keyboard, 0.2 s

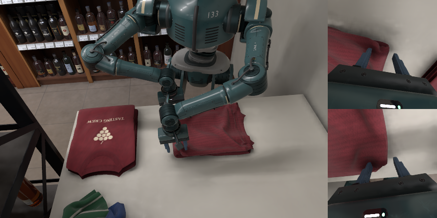R -3 837 754, 11 99 1, -99 11 -6, 60. L 3 835 552, 12 99 1, -99 12 -5, 60. Base. Camera 1678, -4 73 68, 100 6 0

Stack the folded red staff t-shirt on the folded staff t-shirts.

R> d1 f7 L> f7 s1
